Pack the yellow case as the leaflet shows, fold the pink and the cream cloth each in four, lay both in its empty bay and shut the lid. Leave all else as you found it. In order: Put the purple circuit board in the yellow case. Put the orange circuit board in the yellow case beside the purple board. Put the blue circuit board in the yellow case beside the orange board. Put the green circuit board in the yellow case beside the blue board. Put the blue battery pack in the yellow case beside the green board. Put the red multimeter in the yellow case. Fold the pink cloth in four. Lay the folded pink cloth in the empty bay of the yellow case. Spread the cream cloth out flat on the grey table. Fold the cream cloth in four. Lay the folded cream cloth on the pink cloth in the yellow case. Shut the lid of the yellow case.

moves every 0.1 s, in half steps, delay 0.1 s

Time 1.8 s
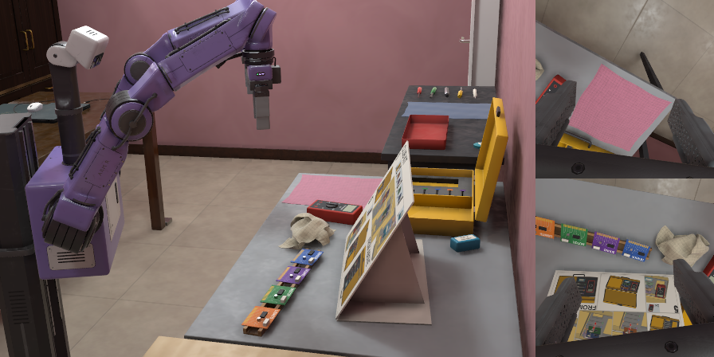C519 R493604640500600500492500600094e423592624 L484610762500600500492500600094e408590751

hold
R500496500e500496500 L500496500
R500484500e500484500 L500484500e500484500
R500468500e500468500 L500468500e500468500
R500452500e503458501 L500452500e502456499
R500438500e512456504 L498438501e507452502
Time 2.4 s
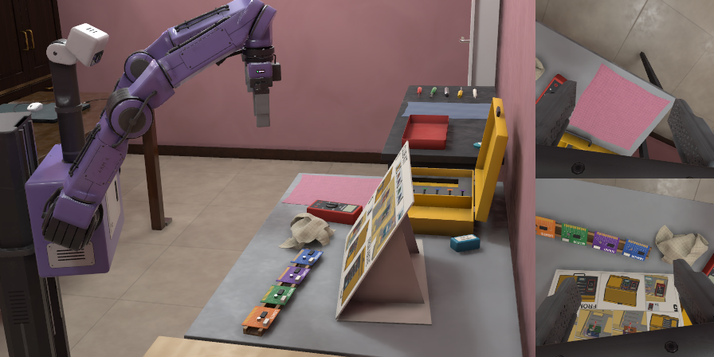C519 R493602640500600500492500600094e423590624 L484608762500600500492500600094e408588751

R500436500e510454505 L500436500e507450502
R500438500e506450504 L500440500e504450501
R500444500e503448501 L500446500e502448499
R500446500e501448502 L500446500e500448500
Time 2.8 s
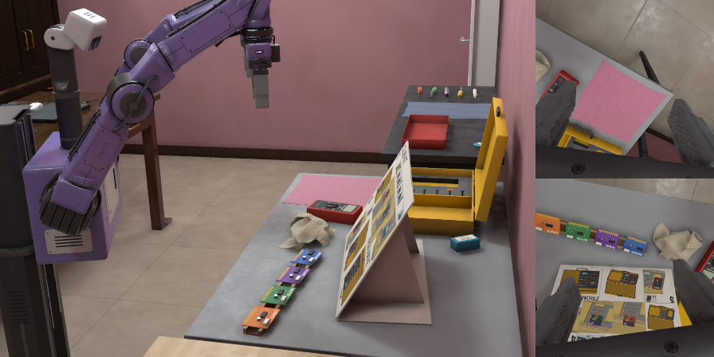C519 R493591640500600500492500600094e424582625 L484597762500600500492500600094e409579752

R500446500e500448500 L500446500e500448500
R500446500e500446500 L500446500e500446500
R500446500e500446500 L500446500e500446500
R500450500e497444497 L500450500e496444499
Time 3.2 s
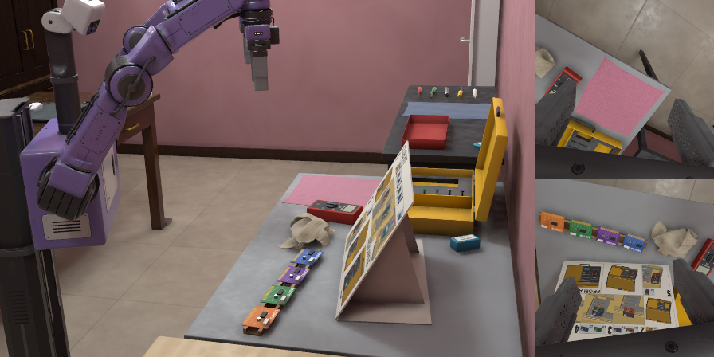C519 R493581640500600500492500600094e424573625 L484588762500600500492500600094e409570752

R500460500e489440493 L499460498e491444499
Re490458495 Le491460499
hold
R500498500 L500498500
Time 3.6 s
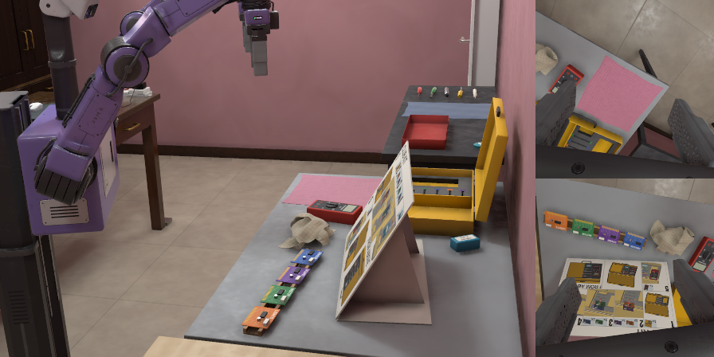C519 R493574640500600500492500600094e423563625 L484580761500600500492500600094e408560751

hold
hold
hold
hold
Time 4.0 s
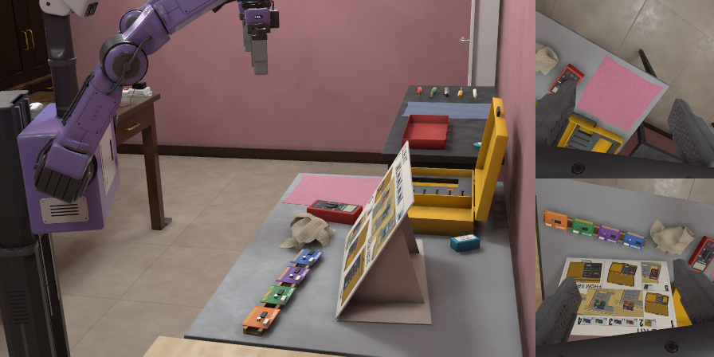C519 R493574640500600500492500600094e423563625 L484580762500600500492500600094e408560751

B502500496
B506500487
B512500475
R504502494 B517499464
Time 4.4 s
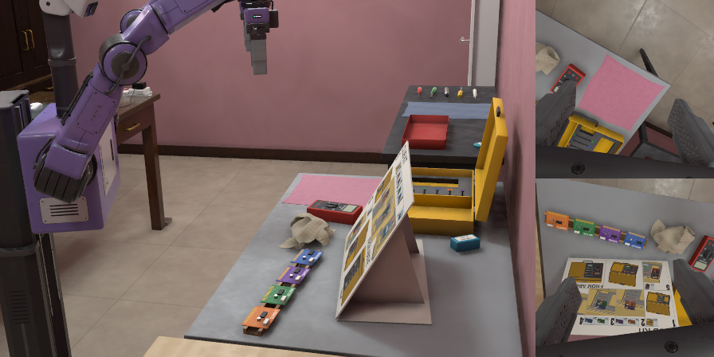C519 R493574639500600500494500600094e423563624 L485580760500600500494500600094e410560751

L507502496 B521499454
B525499446
L501500496 B529498439
R499500498 B533498431
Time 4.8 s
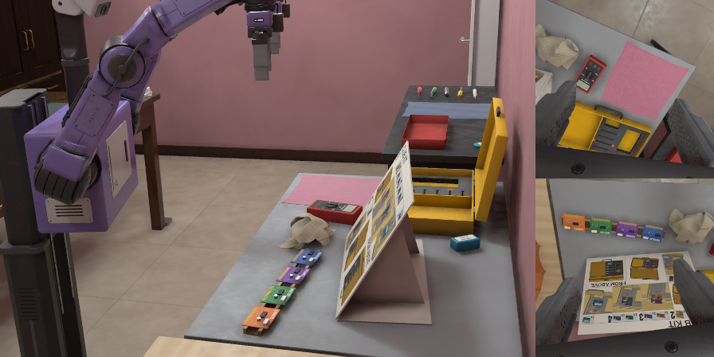C519 R495574621500600500507500600094e424563616 L504580743500600500507500600094e428560744

B535498427
R501502496 L502500495 B536497424
B537497421
B537497422
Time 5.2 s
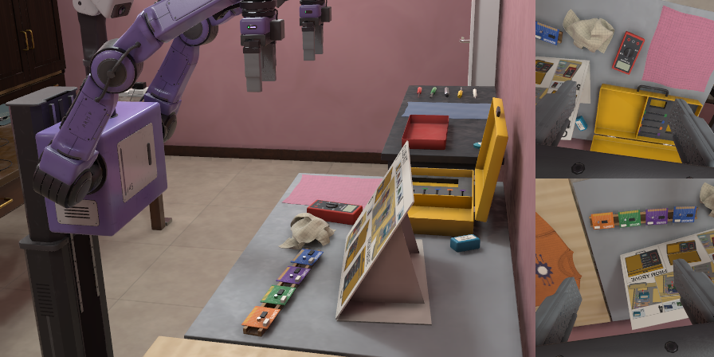C519 R494574593500600500529500596094e423563603 L530580709500600500529500596094e455560727

B537497424
L498498501 B535497426
B533498431
B530498437
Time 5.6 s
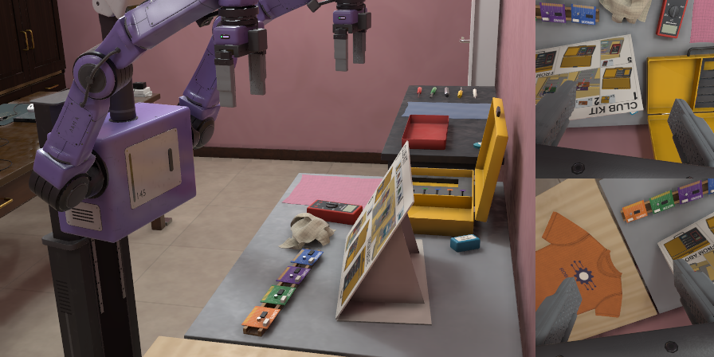C519 R486574563500600500550500586094e419562591 L548580668500600500551500586094e479560703

B527498443
B523498451
R499498503 B518499463
L499498504 B514499473
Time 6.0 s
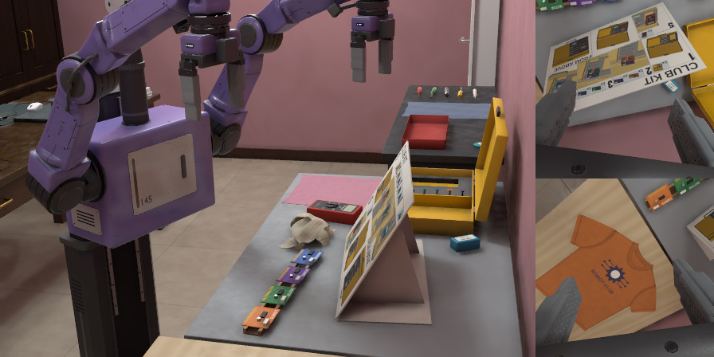C519 R475574543500600500565500576094e414562582 L554580635500600500565500576094e494560682

B509499482
R502498506 L500498506
L500500506
L498498507
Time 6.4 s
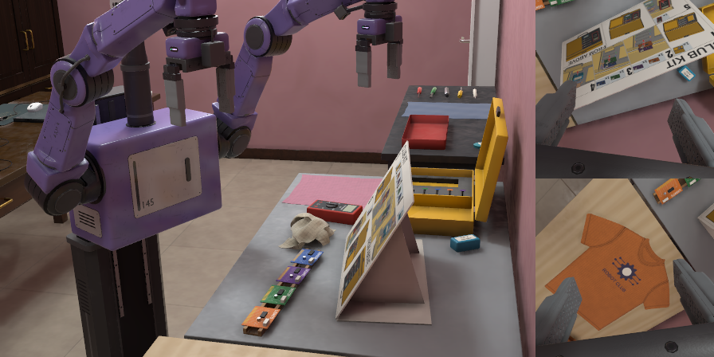C519 R472574537500600500569500572094e413563579 L556580624500600500569500572094e498560674

hold
hold
hold
L499504498 B500500500
